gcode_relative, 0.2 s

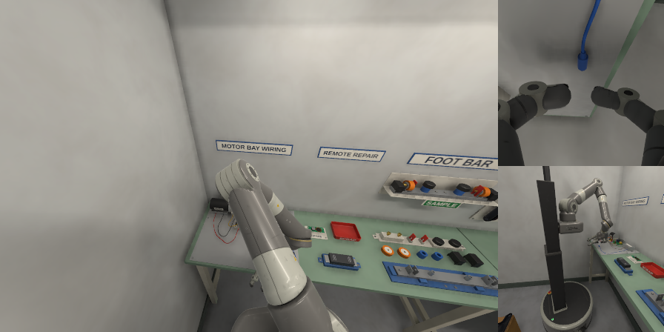R 411 49 888, 16 55 -82, -97 26 -1, 20, tips 0 -23 158, 30 124 157, 0 21 160, -30 125 157. Base. Camera 27 145 1741, 80 -10 -60, -12 -99 0

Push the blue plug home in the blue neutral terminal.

G91 G1 X-0.7 Y-0.1 Z-6.2 A0.0 B0.0 C0.0 S20.5
